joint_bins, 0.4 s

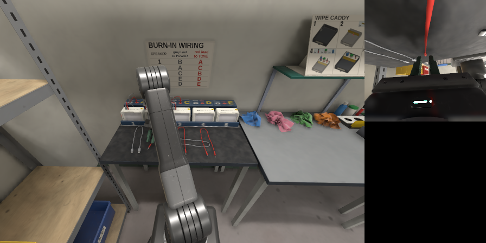R joints -23 53 67 27 95 34, 476 224 33, -66 20 -72, -30 -95 0, 19. Torso joints 368. Base. Head 3 38. Camera -82 6 623, 79 4 -62, 5 -100 0

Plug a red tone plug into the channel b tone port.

127 127 137 130 117 128 45 128 128 128 128 128 128
